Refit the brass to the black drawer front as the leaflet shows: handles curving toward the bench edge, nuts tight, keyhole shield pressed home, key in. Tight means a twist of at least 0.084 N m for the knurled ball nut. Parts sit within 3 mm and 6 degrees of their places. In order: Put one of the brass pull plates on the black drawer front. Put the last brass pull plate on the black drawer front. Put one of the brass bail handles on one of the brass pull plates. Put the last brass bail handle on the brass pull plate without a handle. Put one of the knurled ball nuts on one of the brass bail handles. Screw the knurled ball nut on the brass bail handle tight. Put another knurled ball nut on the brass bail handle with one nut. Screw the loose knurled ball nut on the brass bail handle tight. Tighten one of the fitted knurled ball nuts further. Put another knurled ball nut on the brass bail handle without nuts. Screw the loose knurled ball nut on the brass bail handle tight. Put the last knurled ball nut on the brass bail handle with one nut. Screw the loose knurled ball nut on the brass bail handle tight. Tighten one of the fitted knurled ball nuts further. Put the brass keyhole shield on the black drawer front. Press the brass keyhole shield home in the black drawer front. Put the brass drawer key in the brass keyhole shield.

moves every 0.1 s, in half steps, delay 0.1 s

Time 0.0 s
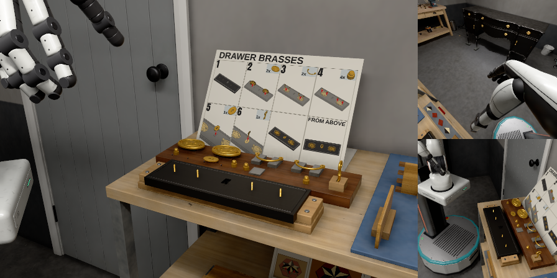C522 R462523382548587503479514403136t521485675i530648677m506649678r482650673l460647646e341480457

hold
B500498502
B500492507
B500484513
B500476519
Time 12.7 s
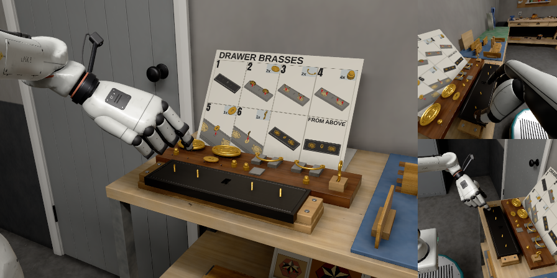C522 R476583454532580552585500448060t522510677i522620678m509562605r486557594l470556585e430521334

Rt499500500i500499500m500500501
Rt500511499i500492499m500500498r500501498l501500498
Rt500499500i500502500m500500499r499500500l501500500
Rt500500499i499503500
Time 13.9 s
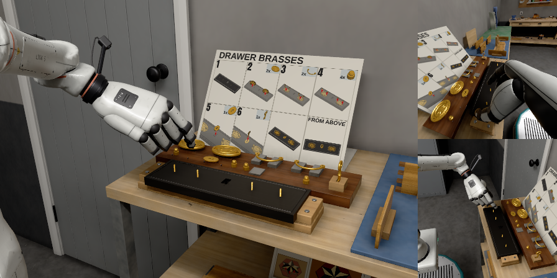C522 R477588471531580551586500448057t521513677i522620678m509562605r486557594l470555585e429520351

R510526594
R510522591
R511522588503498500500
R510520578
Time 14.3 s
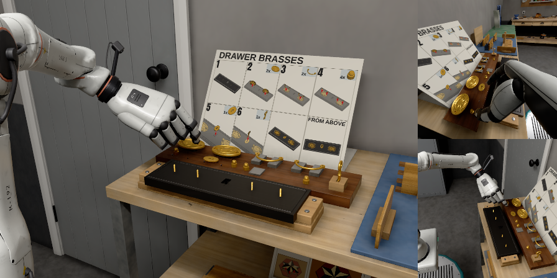C522 R480594491531580551585500448057t521513677i521620678m509562605r486557594l470555585e429522372

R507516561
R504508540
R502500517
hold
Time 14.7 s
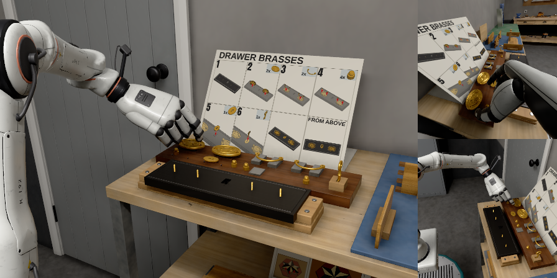C522 R481596501531580551586500448057t521513677i522620678m509562605r486557594l470555585e429525382

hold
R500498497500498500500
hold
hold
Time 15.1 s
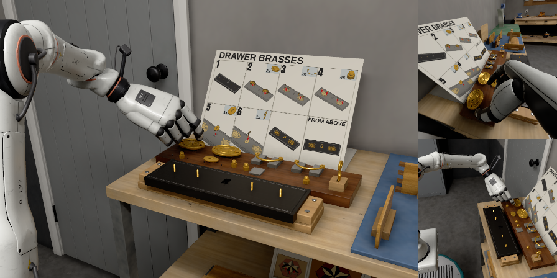C522 R480596501531580552586500449057t521513677i522620678m509562605r486557594l470555585e429525382

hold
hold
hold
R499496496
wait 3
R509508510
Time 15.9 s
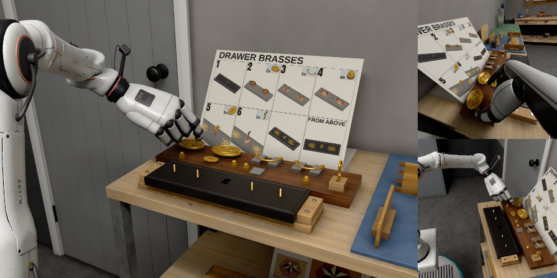C522 R480596501531580552586500449057t521513677i522620678m509562605r486557594l470555585e429525381

R517518522
R524530532
R527538538
R520538528
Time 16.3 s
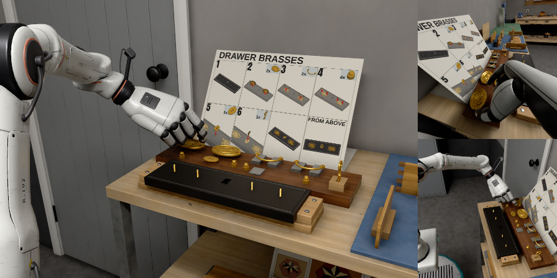C522 R484601507531580551586500449057t521513677i522620678m509562605r486557594l470555585e431529389

R509528513
R504514502503500500500
hold
hold
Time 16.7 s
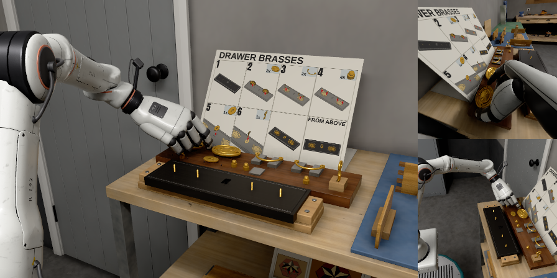C522 R486607511531580552586500449057t521513677i522620678m509562605r486557594l470555585e431530392

hold
R500498497
R500500497
R500502497
R500502497
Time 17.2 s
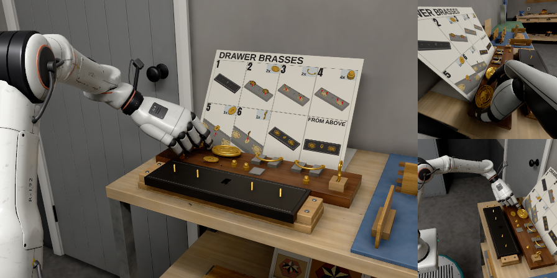C522 R486607510530580552586500449057t522513677i522620678m509562605r486557594l470555585e431530392

R500498497
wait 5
R500496497t499500500
Rt499502500i500498500
Rt500504500i500495500
R501496499t500504500
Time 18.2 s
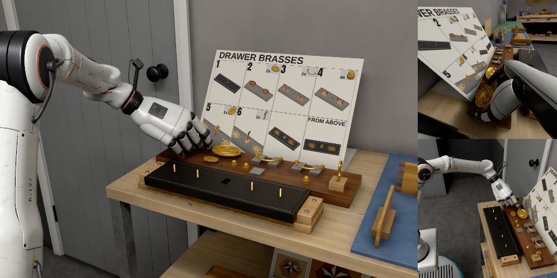C522 R486607510530580552586500449054t521515677i522618678m509562605r486557594l470555585e431530392

Rt500504500i500495500
Rt500504500i500495500
Rt500499500i500495500
Rt500508499i500492499m500500498r500501499l501500499
Rt501518498i501484498m500499495r500500496l501501496
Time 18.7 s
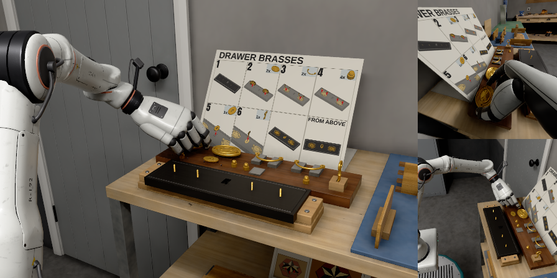C522 R486607511530580552586500449049t521517677i521612678m509562605r486557593l470555584e431530392

Rt501527496i502477496
Rm500500495r500500496l501501496
Rt502527496i503474496m500500495r500500496l501501496
Rm500500496r500501496
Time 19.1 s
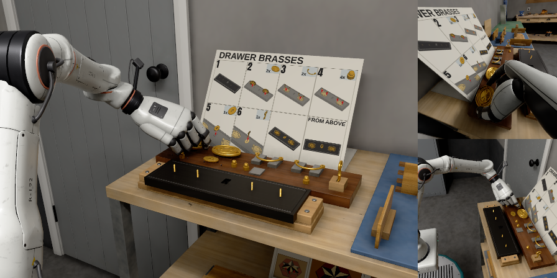C522 R486607511530580552586500449046t521519676i521612678m509561598r486557588l470557579e431530392

Rm500500496r500501496l500501497
R500494497m500500496r500501496l500501497
R500480497m500500496r500501496l500501497
R499464493m500501496r500501497l500501497
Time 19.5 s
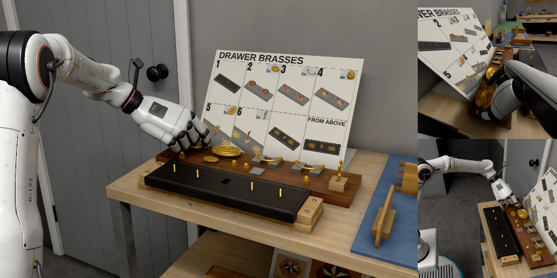C522 R486605511531580552586500449046t521519676i522612678m509561593r486558583l469558575e431530391

R498452474
R499450452m500502498r499502498l500501498
R499466425
R501484407
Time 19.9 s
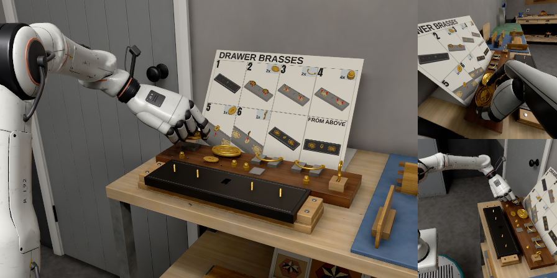C522 R486596501530580552586500449047t521519676i522612678m509563589r486560580l469560572e431525381

R500494397r500502499
R500494394
R500496394
R501496398
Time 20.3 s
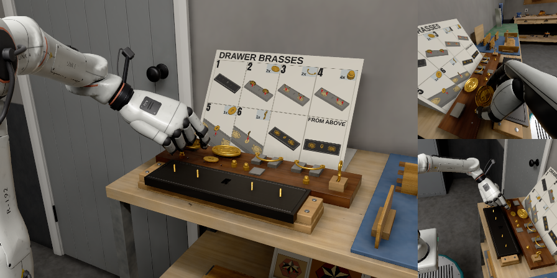C522 R486595479530579553586500450047t521519676i522612678m509564589r486561579l469560572e430520359

R499500411
R497506426
R496516449
R496522472
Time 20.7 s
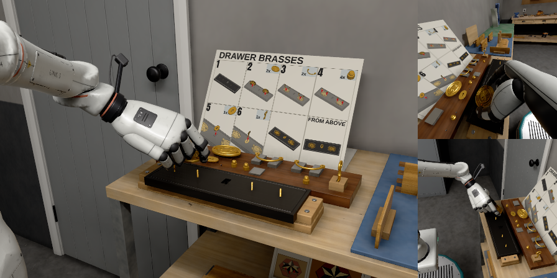C522 R485597463530579553586501450047t521519676i522612678m509564589r486561579l469560572e429520344

R496516490
hold
hold
hold
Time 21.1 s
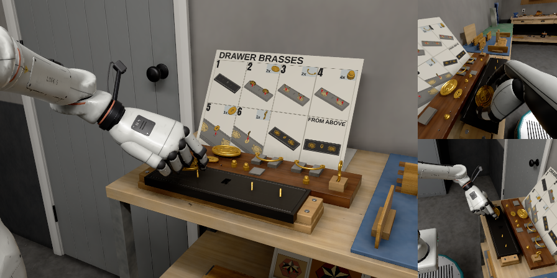C522 R485599462531580552586500449047t521519676i522612678m509564589r486561579l469560572e429520344

R501500499500502500500
hold
hold
hold
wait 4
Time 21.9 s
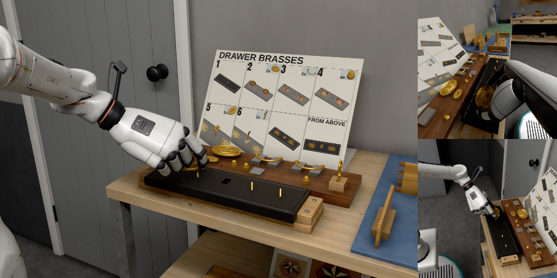C522 R485599462531580552586500449047t521519676i522612678m509564589r486561579l469560572e429520344

R500502500
R500504500500498500500
R500506500
R500504497
R500504497
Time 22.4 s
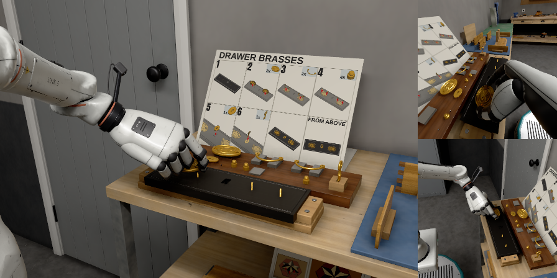C522 R485600462531580552586500449047t521519676i522612678m509564589r486561579l469560572e429520345

R501504499
R501508499
R501510499
R500508500
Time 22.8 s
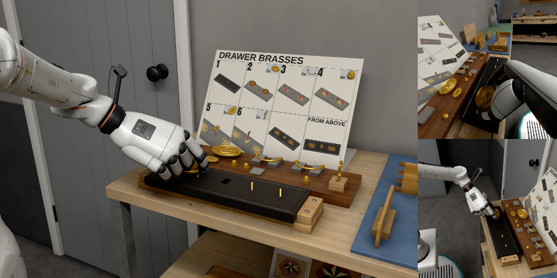C522 R485602462531580552586500449047t521519676i522612678m509564589r486561579l469560572e429520345

R500502500
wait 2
Rt501513499i501487499
Rt500499500i500499500
Ri500501500
Rt500499500i500501500
Rt500498500i500501500
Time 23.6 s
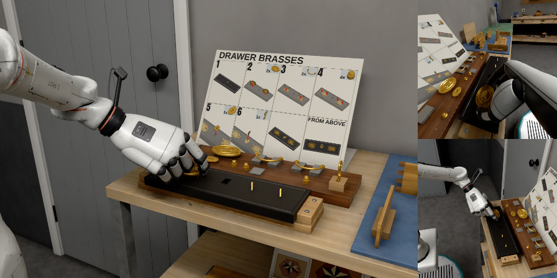C522 R485602462531580552586500449050t521517676i522615678m509564589r486561579l469560572e429520345

Rt500497500i500502500
Rt500496500i500505500m500499506r500498505l501498504
Ri500504500m500498510l500498504
Rt500499500i500502500m500498510r500497509l501497508
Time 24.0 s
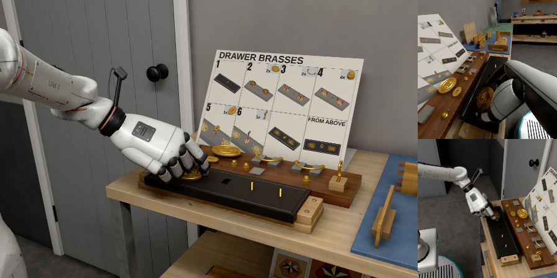C522 R485602462531580552586500449056t521514676i521619678m509562595r486559583l469558575e429520345

Rm500500508r500499506l500499505
Rm500500506r500500505l501500504
Rr500500503l501500502
Rm500500502r500500503l501500502
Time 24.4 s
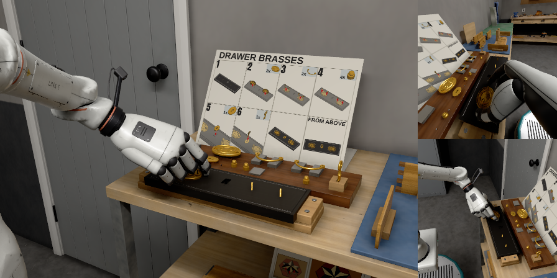C522 R485602462531580552586500449055t521513676i521619678m509561605r486558591l470556582e429520345

Rl500500502
Rr500499502l500500502
R501490499
R501476499r500499501l501499501
R511466512t501499500i500501500l501499501
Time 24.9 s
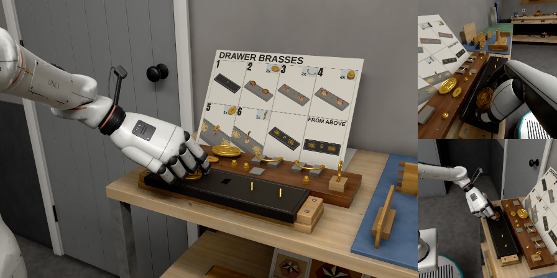C522 R485600462531580552586500449055t521514676i521619678m509562605r486557593l469556584e429520344

R527468535
R543478556t500499500
R555490569
R559498573
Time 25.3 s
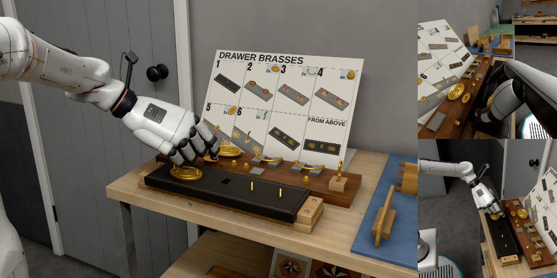C522 R493595473530580552586500449057t521513676i521620678m509562605r486557594l470555585e430520355

R555502569
R546500556503498497500
R532500538
R517498522
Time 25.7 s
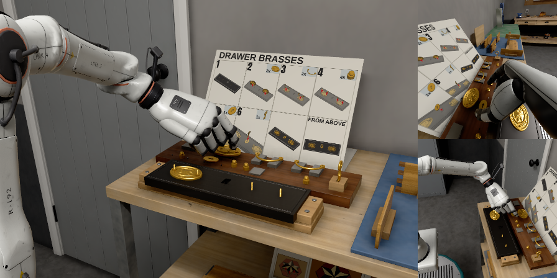C522 R503596486530580552586500450057t521513676i521620678m509562605r486557594l470555585e433522368

R507498507
hold
R500498497
hold
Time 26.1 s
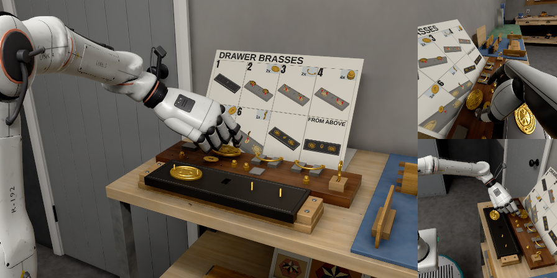C522 R504596487531580552587500450057t521513676i521620678m509562605r486557594l470555585e433522369

hold
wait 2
R507508510
R515518525
R524530538
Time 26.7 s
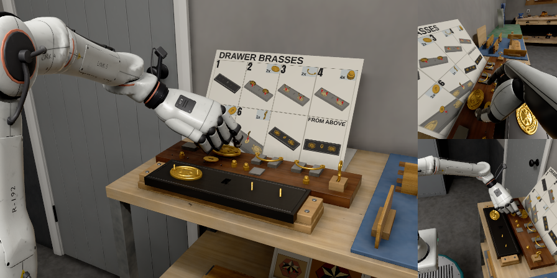C522 R505598490531580552587500450057t521513676i521620678m509562605r486557594l470555585e434523372

R525536542
R519536532
R509528513
R504516502
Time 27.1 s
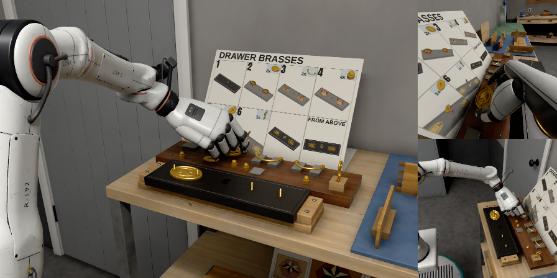C522 R509605497531580552586500450057t521513676i521620678m509562605r486557594l470555585e437526381

hold
hold
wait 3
R499496496
hold
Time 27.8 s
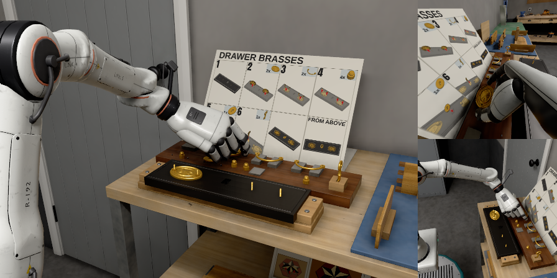C522 R510606497531579552587500450057t521513676i521620678m509562605r486557594l470555585e437526381

hold
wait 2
R501500499
R501502499
R500502497
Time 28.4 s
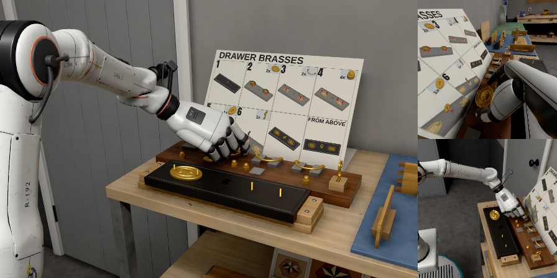C522 R510606497531579552587500450057t521513676i521620678m509562605r486557594l470555585e437526382

R500502497
R499502499
R500504497
R500498497
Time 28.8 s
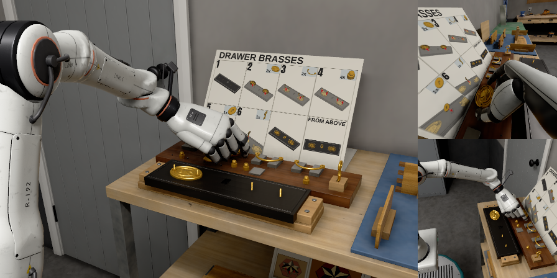C522 R509607497531579553587500450056t522513676i521620678m509562605r486557594l470555585e437526382

hold
hold
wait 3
R500496497
Rt500504500i500497500
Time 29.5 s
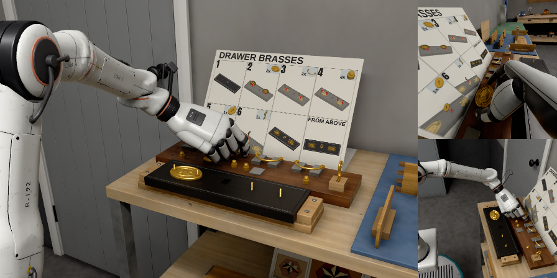C522 R509607497531579552587500450057t521513676i521620678m509562605r486557594l470555585e437526382

Rt500506500i500495500
Ri500495500
Rt500505500i500495500
Rt500499500i500499500
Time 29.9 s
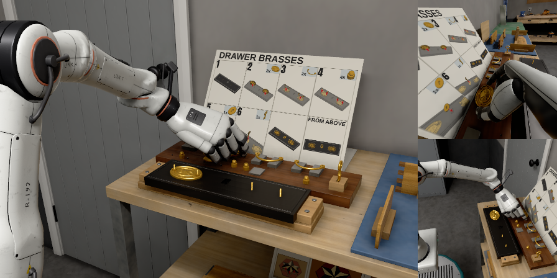C522 R509607497531579552587500450049t522518677i521615678m509562605r486557594l470555585e437526381

Rt500508500i500491500m500500498r500500499l500500499
Rt501518498i502482498m500500495r500500496l501500496
Rt501526496i502476496
Rm500500495r500500496l501501496
Rt502527496i502474496m500500496r500500496l501501496
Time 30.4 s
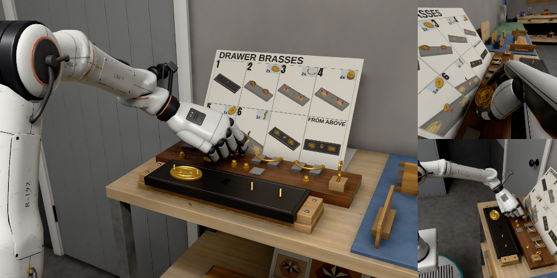C522 R509607497531579552587500450046t521520676i521613678m509562600r486557589l470556580e437526382

Rm500500496r500500496
Rm500500496r500501496l500501497
Rm500500496r500501496l500501497
R500494497m500500496r500501496l500501497
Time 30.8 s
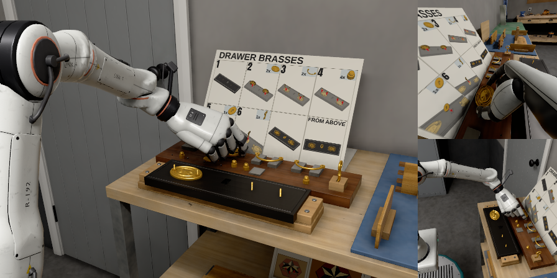C522 R509607497531579552587500450046t522520676i521613678m509562594r486557584l470557576e437526382

R499478499m500501496r499501497l500501497
R500460494
R508452473m500502498r499502498l500501498
R518454448
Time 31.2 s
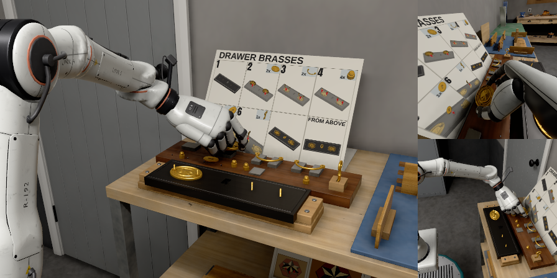C522 R510600495531579552587500450047t522520676i521613678m509563590r486558581l469559573e436524378

R524470423
R529486408r500502499
R532496399
R531496398
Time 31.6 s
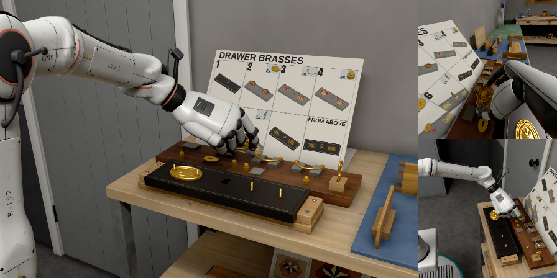C522 R516596476530579553587500450047t522520676i521613678m509564589r486561580l469559572e433520362

R533496397499502501500
R532496399
R531496398
R530496402
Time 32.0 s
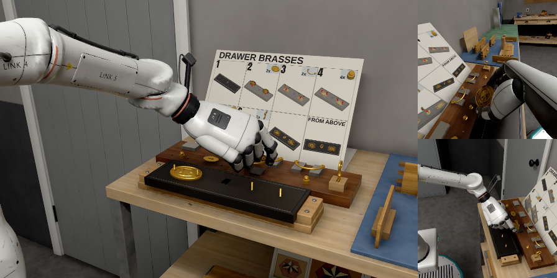C522 R523596454530579553587500450047t522520676i521613678m509564589r486561579l469559572e426520345

R528500412499504499500
R522506423
R509514448
R501520472
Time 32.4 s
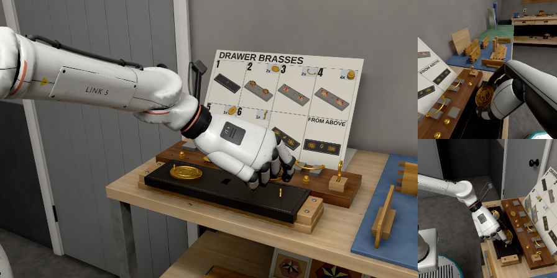C522 R528597437531579553586500450047t522520676i521613678m509564589r486561579l469559572e419521337

R498516489
hold
hold
hold
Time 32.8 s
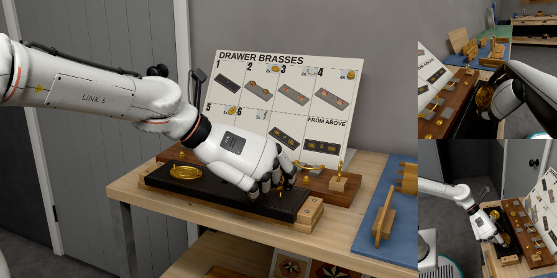C522 R528599436531579552586500449047t522520676i521613678m509564589r486561579l469559572e419521337

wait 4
R500500500
hold
R500500500
R500500500
hold
R500500500
hold
R500502500
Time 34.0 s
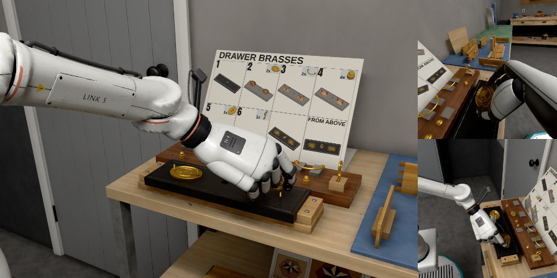C522 R528599436531580552586500449047t522520676i521613678m509564589r486561579l469559572e419521337

R500504500
R499506499
R499506499
R500504500
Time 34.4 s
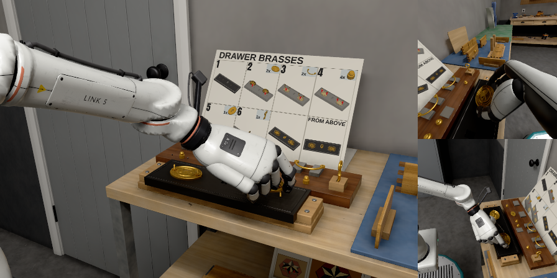C522 R527601436531580552586500449047t522520676i521613678m509564589r486561579l469559572e420521337

R500504500
R500508500
R500510500
hold
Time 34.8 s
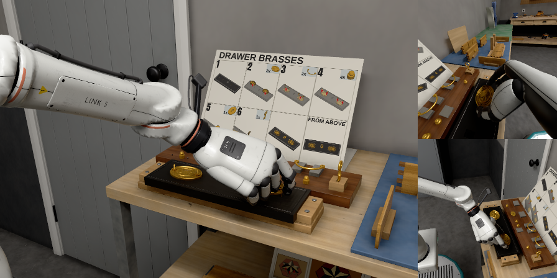C522 R528603436531580552586499449047t522520676i521613678m509564589r486561579l469559572e420521338

R499500499
hold
hold
Rt501520498i502480498
Rt500507500i500493500
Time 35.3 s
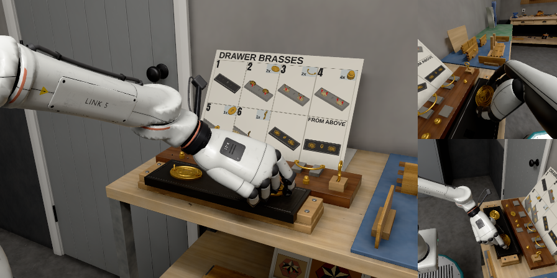C522 R527603436531580552586500449047t522520676i521613678m509564589r486561579l469559572e420521338

Rt500499500i500501500
R500500500t500499500i500501500
Rt500498500i500501500
Rt500498500i500501500
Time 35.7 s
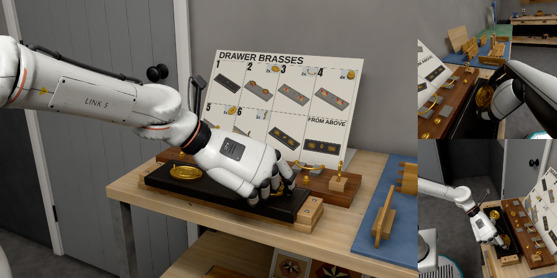C522 R527603436531580552586500449050t521518677i521616678m509564589r486561579l469559572e420521338

Rt500495500i500504500m500499502r500499502l500499502
Ri500504500m500499508
Ri500502500m500497510r500497508l500499506
Rm500499510r500498506l501499504
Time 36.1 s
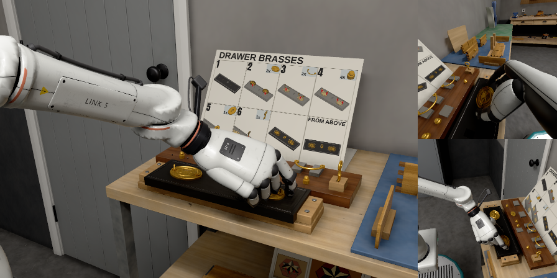C522 R527603436531580552586500449056t521514677i521620678m509563595r486560582l469558574e420521338

Rt500501500m500500507l501498508
Rt500501500m500501505r500500503
Rl501499505
Rr500500503
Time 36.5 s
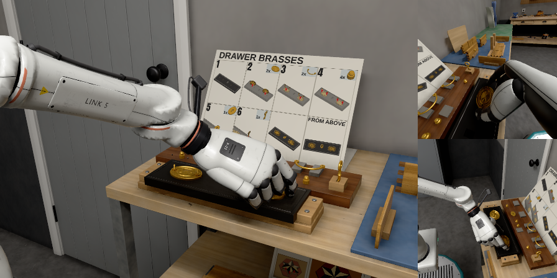C522 R527603436531580552586500449055t521514677i521619678m509562604r486558589l469556582e420521338

Rr500500503l501500502
R500496500r500500503
R500480500
R504464504r500499502
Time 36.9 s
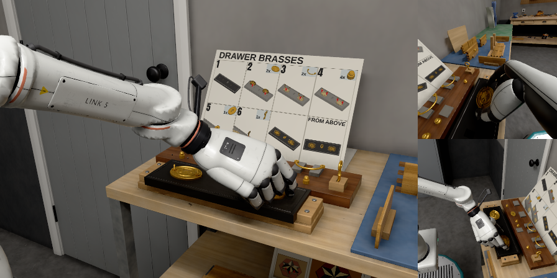C522 R527601436531580552586500449055t521514677i521619678m509562605r486558593l470555585e420521337

R527462527t500504500i500496500m500500499r500499500l500500499
R553474552t500501500i500499500m500500501r500500501l500500499
R568490568t500504500i500496500m500499500r500500499
R572498569500498500500t500499500i500501500m500500501r500500501l500500501
